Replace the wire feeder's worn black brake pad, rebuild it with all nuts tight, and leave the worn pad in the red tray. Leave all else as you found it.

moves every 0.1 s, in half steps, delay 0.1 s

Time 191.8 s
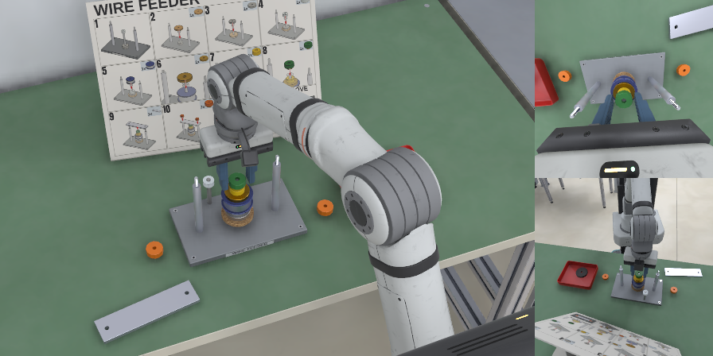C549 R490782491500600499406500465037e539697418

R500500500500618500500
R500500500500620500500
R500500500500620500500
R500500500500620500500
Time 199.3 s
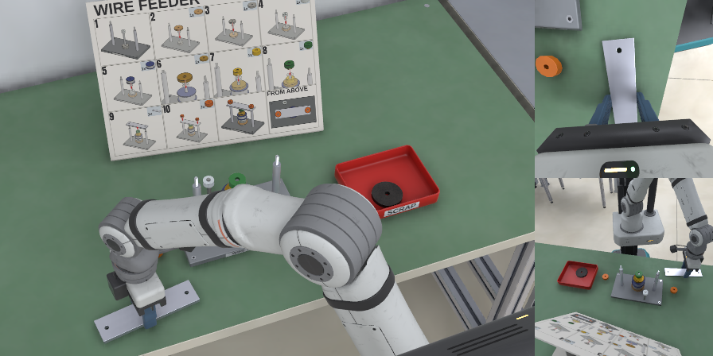C549 R453809442500600500549500413044e521700404

R510442512500504500500
R520416526500504500500
R531406539500504500500
R540404553500506500500
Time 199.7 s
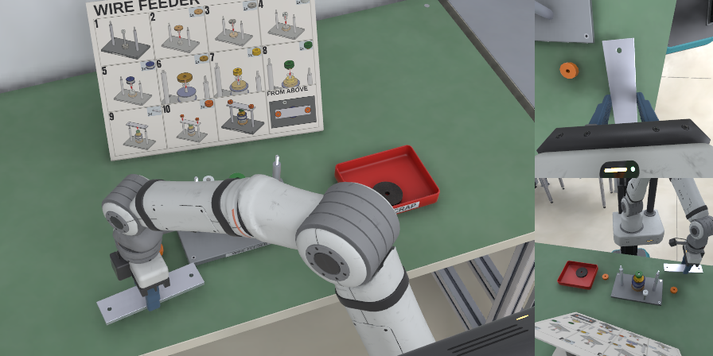C549 R456797446500600500547500412044e525697403

R547410561500506500500
R552420568501506498500
R554426574501506498500
R557430576500506500500
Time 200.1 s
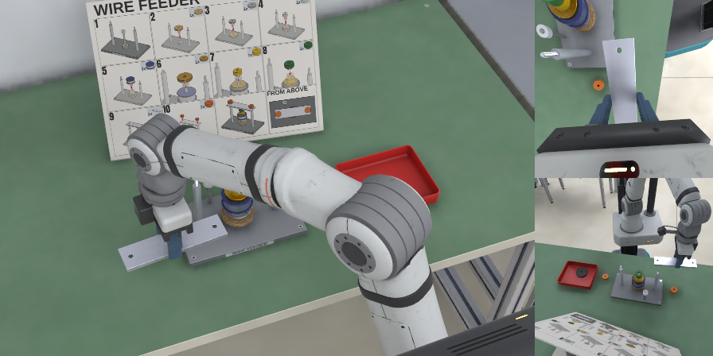C549 R465779459500600500543500410044e534694403

R560436579500506500500
R563444583501506498500
R562452585501506498500
R563468586500506500500
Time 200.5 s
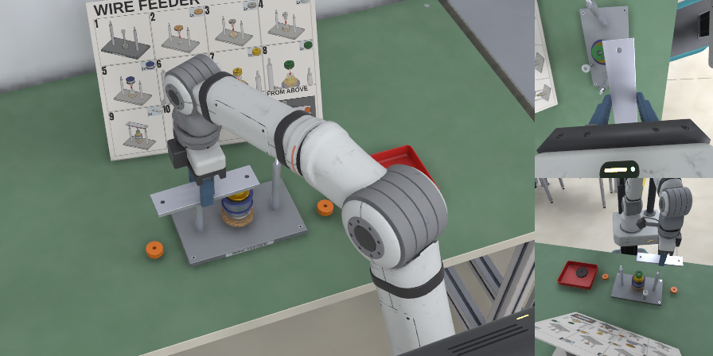C549 R478767476500600499539499408044e539694407

R562486580500506500500
R543516556
R520538526501502498500
R505534507
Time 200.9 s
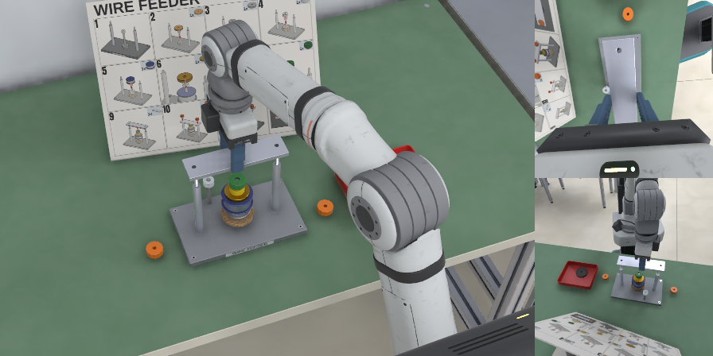C549 R488766490500600499536499407044e541696414

hold
hold
hold
hold
R500500500
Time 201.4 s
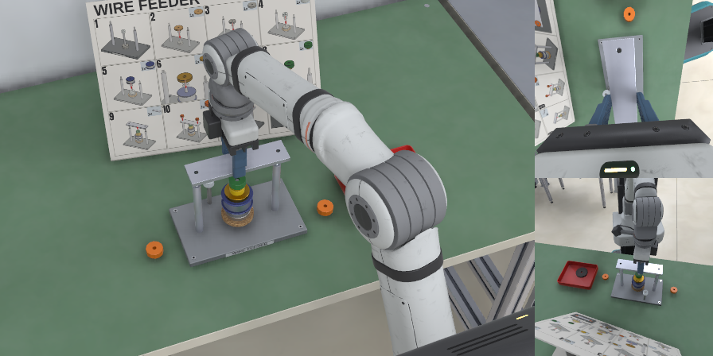C549 R488769491500600499536499407044e540696415

R500502500
R500506500
R500508500
R500510500
R500508500
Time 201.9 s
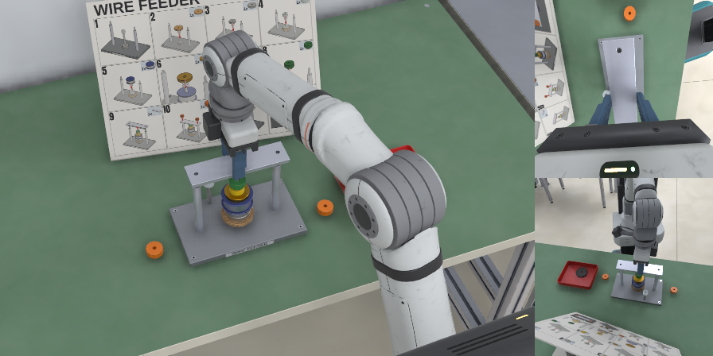C549 R488771491500600499536499407044e540696416

R501504498
hold
hold
hold
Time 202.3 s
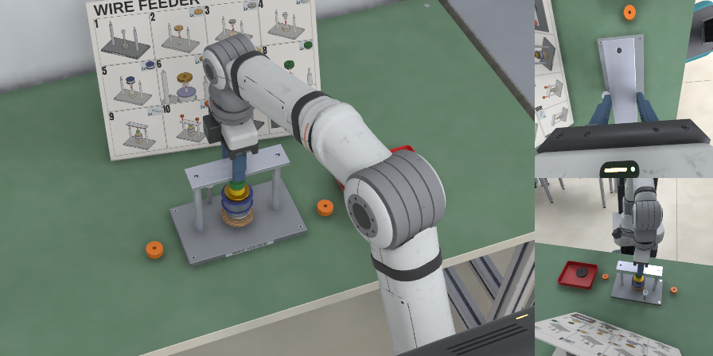C549 R488772491500600499536499407044e540696416

R500510500
R500520500
R500522500
R500514500
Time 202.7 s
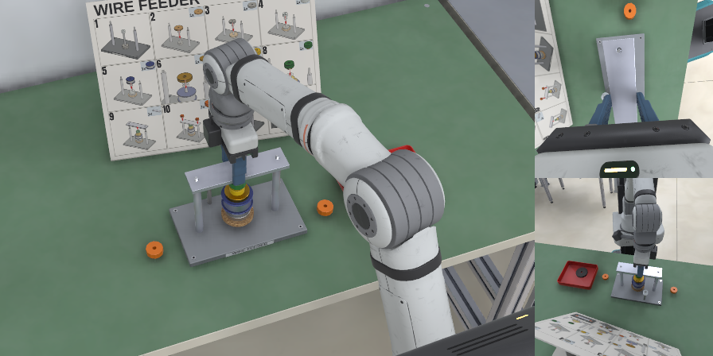C549 R488775491500600499536499407044e540697416

R500506500
R500502500
hold
hold
R500498500
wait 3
R500500500500500500512
hold
hold
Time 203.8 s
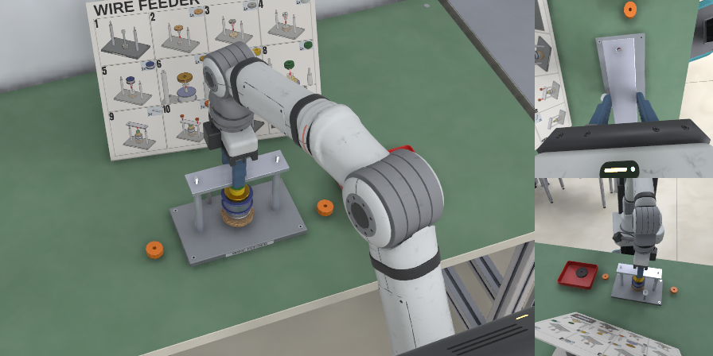C549 R488776491500600499536499407044e539697416

hold
hold
hold
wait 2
R495472497500478500489
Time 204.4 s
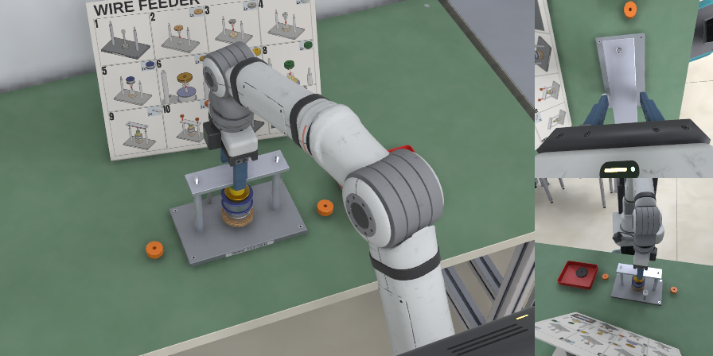C549 R488776491500600499536499407056e539697416

R487448491500450500500
R466446480502418501500
R446464469500396500500
R432480466500384500500
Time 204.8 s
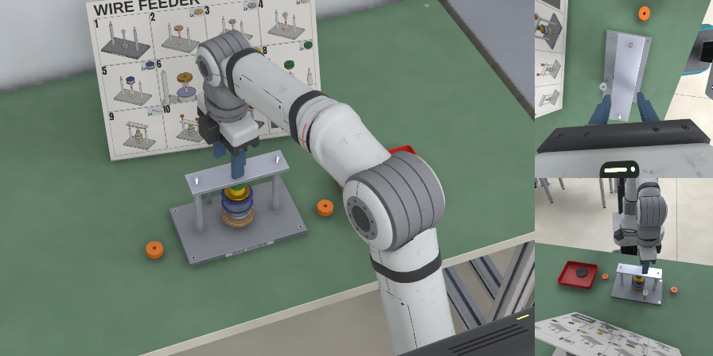C549 R486769490500600500557500418045e539696415

R431494464500382500500
R429504463500382500500
R429512463500382500500
R433522464498382499500
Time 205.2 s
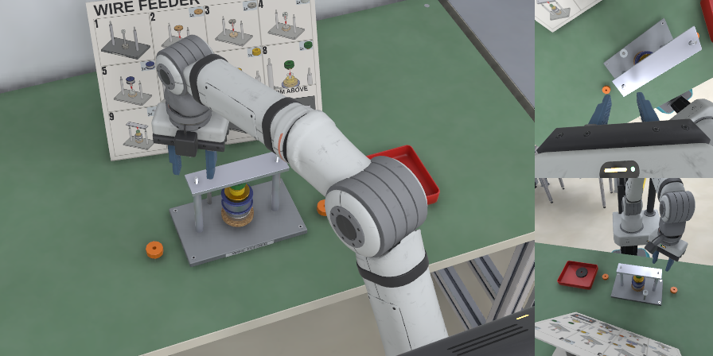C549 R471766481500600500600500496045e533698413

R436532466498380499500
R444546473499380502500
R458562478499388502500
R479584489499424502500
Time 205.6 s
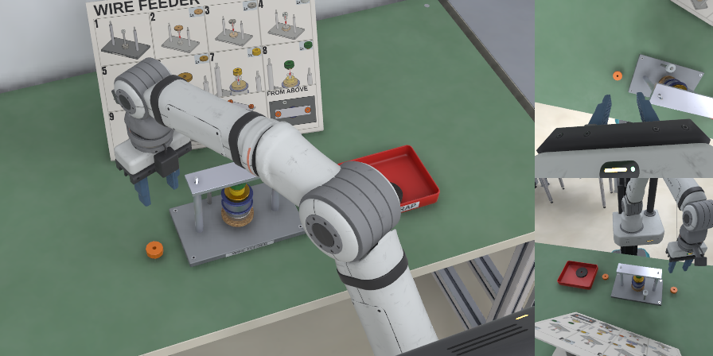C549 R457773474500600500568500573045e526700414

R491600495500464500500
R500600500
R500586500
R500550500
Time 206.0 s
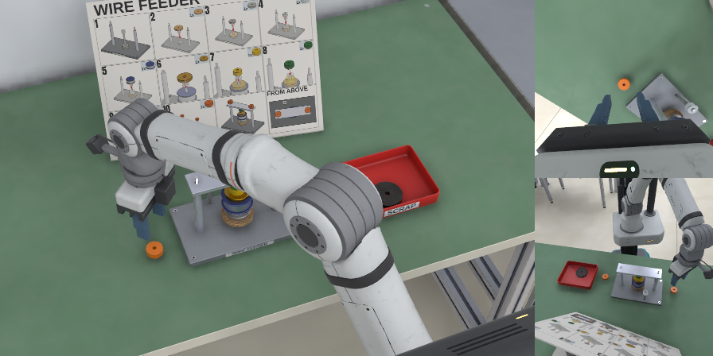C549 R455792473501600499538500593045e522704416

R500518500
hold
hold
R499526502
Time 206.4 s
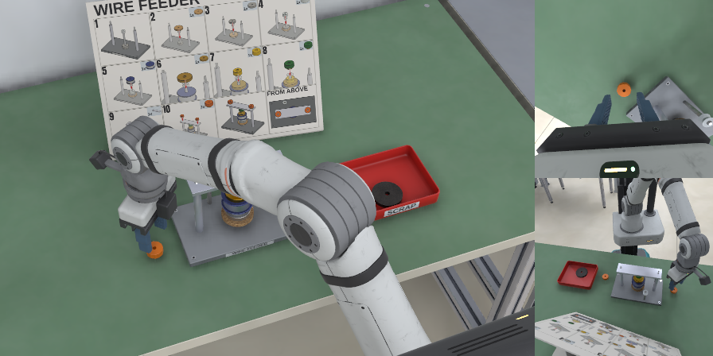C549 R455798473500600500538500592045e520705417

R499550502
R497556501
R498538499
R501520498
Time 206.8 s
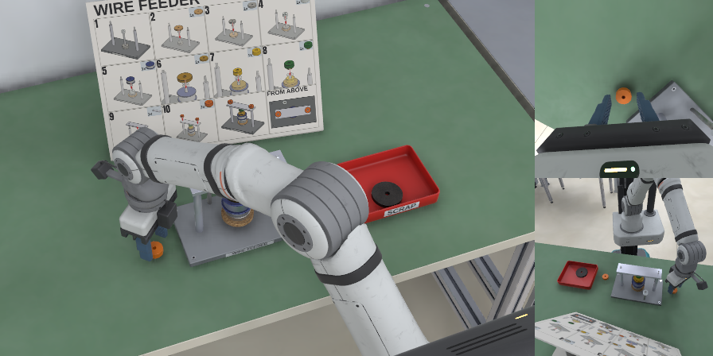C549 R454806473500600500538500592045e518707419

hold
hold
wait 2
R500500500500498500460
R500500500500498500460
